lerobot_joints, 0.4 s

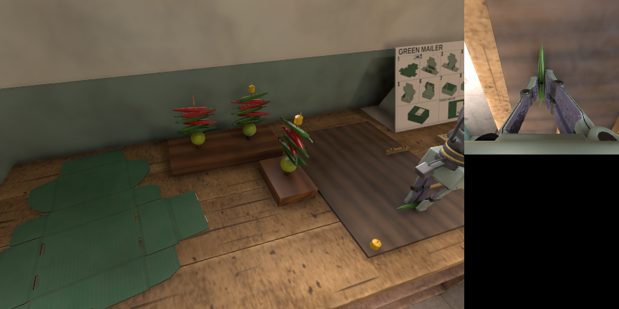R joints 82 99 -85 78 -82 97 -116, 664 -401 896, 0 1 -100, 92 38 1, 12. Torso joints 618. Base. Camera 240 12 1357, 75 11 -65, 15 -99 0
{"j1.pos": 82.3, "j2.pos": 98.9, "j3.pos": -84.9, "j4.pos": 78.3, "j5.pos": -82.0, "j6.pos": 96.5, "j7.pos": -115.7, "grip.pos": 10, "t1.pos": 617.9, "forward.pos": 0.0, "left.pos": 0.0, "turn_left.pos": 0.0}

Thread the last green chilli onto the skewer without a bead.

{"j1.pos": 78.3, "j2.pos": 104.5, "j3.pos": -81.1, "j4.pos": 71.2, "j5.pos": -76.2, "j6.pos": 103.9, "j7.pos": -115.3, "grip.pos": 8, "t1.pos": 617.9, "forward.pos": 0.1, "left.pos": -0.1, "turn_left.pos": 0.0}
